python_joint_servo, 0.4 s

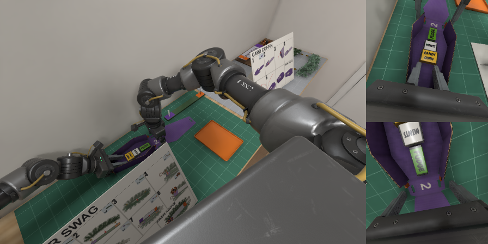R joints 80 16 -112 76 -62 -2 -125, 551 -156 880, -1 3 -100, 99 11 0, 108. L joints 58 27 -89 82 -34 3 -131, 530 26 879, 9 -72 -69, -99 -12 0, 30. Torso joints 859. Base. Head -31 51. Camera 113 -39 1549, 54 -33 -78, -52 -85 0
right.servo_j([1.397, 0.280, -1.955, 1.325, -1.088, -0.037, -2.185])
right.gripper.move(0.108)
left.servo_j([1.014, 0.464, -1.559, 1.432, -0.586, 0.044, -2.281])
left.gripper.move(0.030)
torso.move(0.859)
base.move(0.000, 0.000, 0.000)
head.move(-0.550, 0.891)

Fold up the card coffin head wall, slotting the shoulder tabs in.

right.servo_j([1.386, 0.271, -1.961, 1.300, -1.077, -0.033, -2.199])
left.servo_j([1.011, 0.455, -1.567, 1.413, -0.590, 0.041, -2.285])
